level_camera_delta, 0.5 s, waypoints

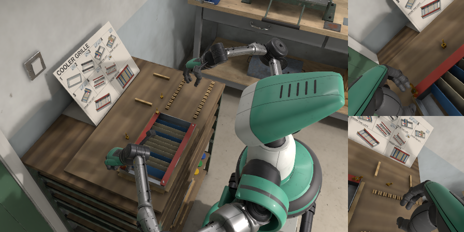R 89 888 971, 1 100 0, -72 1 70, 22, tips 15 28 125, 24 65 125, 6 65 125, -10 40 66, -22 39 60. L -186 1000 618, 1 100 0, 85 -1 -53, 32, tips 15 -23 124, 24 -70 125, 7 -70 125, -10 -40 66, -21 -39 59. Base. Camera 1080, 1 75 66, 100 -1 0

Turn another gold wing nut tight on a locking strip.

R500500501500500500499t500500500i500500500m500500500r500500500l500499500 L544499516500497500499t500500500i500501500m500500500r500500500l500500500 B500500500
